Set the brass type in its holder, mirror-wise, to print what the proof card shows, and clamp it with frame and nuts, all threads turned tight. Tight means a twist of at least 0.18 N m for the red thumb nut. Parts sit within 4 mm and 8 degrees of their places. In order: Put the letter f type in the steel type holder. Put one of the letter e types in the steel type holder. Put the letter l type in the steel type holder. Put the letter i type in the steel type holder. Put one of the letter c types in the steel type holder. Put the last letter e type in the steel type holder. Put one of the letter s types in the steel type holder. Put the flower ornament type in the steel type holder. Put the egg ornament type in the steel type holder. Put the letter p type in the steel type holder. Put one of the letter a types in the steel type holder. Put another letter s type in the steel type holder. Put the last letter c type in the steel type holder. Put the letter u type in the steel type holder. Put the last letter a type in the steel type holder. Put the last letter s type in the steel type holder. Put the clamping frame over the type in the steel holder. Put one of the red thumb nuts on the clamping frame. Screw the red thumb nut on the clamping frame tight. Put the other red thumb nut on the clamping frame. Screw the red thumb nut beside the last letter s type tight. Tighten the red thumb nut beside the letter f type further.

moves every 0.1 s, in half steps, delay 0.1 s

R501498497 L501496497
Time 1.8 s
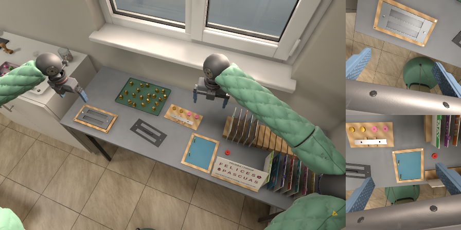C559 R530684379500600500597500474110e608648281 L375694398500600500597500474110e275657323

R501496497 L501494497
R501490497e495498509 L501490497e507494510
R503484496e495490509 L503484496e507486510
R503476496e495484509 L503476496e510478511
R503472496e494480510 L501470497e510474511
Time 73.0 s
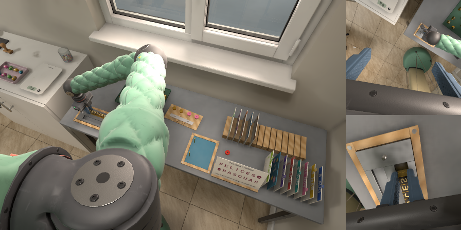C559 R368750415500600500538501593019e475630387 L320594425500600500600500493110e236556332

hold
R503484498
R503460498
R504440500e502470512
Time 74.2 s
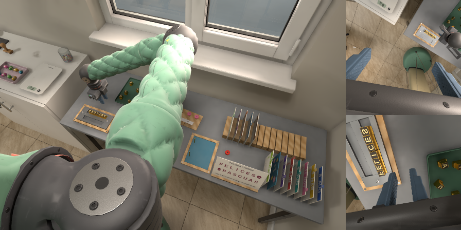C559 R397732422500600500537500593023e501615390 L320594425500600500600500493110e236556332

R628496526
R630496527499498498500e580492475
R631498529e576484475
R628498526500498500500e570488474
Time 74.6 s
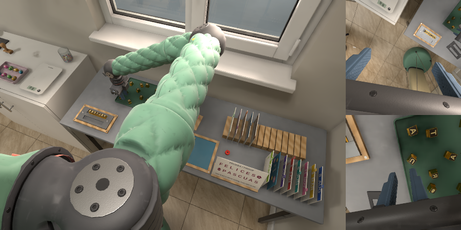C559 R425732428500600500535500594023e522611385 L320594425500600500600500493110e235557332

R632498526e573494467
R630498527500498500500e568496466
R630500527e560494468
R622506525500498500500e549498472
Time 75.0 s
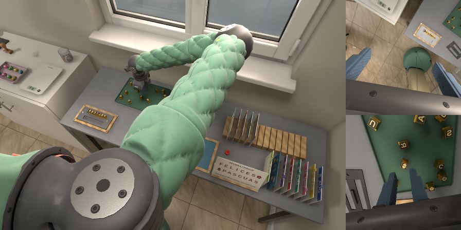C559 R452732434500600500534500594023e540607377 L320594425500600500600500493110e235556332

R613514525e540508473
R586524518e521520481
R559532510e502526492
R530526504
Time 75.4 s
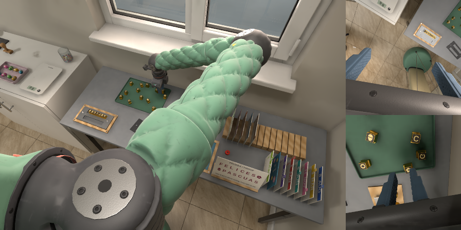C559 R474737439500600500534501594023e551606371 L320594425500600500600500493110e235557331

R512512500
hold
hold
hold
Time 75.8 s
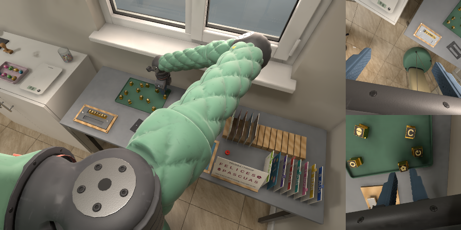C559 R476740440500600500534500594023e551608370 L319594425500600500600500493110e235557331

R501512497500496500500
R499530498500494500500
R498540497500494500500
R502538499502496499500
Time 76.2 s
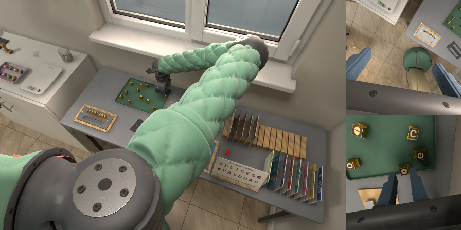C559 R476744440500600499531501595023e550611370 L320594425500600500600500493110e235557332

R501534497
R501522497
R501510497
hold
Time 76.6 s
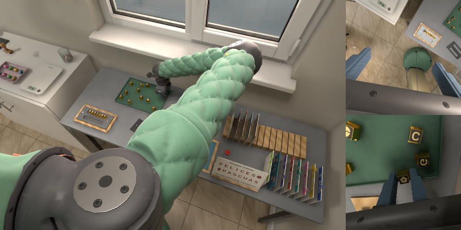C559 R476751440500600500530500596023e547616370 L320594425500600500600500493110e235557331

hold
R502496499500500500477
hold
hold
hold
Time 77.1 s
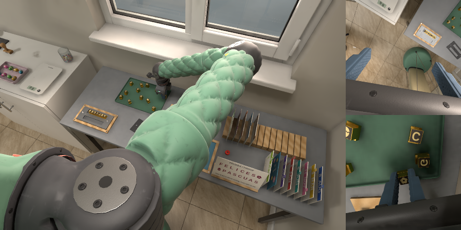C559 R476751440500600500530500596015e547616370 L320594425500600500600500493110e235557331

hold
hold
R502474496e493488508
R502448496
R499428498
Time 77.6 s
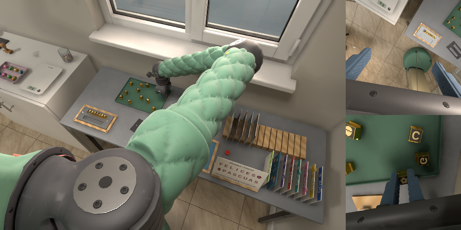C559 R476748440500600500530500595015e548614371 L320594425500600500600500493110e235557331

R493422495
R470432492e494474510
R442448487e472482523
R408464481500502500500e450498533
